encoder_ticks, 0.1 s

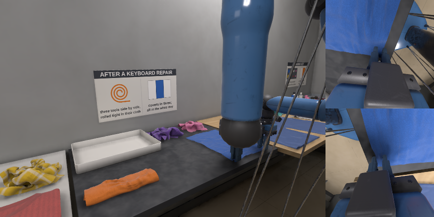R joints 6 -28 118 0 -90 -96, 259 -233 14, 0 0 -100, 100 0 0, 18. L joints -53 -8 103 0 -95 -37, 261 -30 14, 0 0 -100, -100 0 0, 13. Torso joints 747. Base. Camera -191 600 388, 85 -49 -20, -51 -86 -4
2113,1729,3391,2049,1026,960,18,1439,1956,3219,2049,971,1632,13,747,0,0,2048

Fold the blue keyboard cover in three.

2113,1733,3385,2049,1027,960,12,1443,1958,3213,2049,974,1628,9,747,0,0,2048
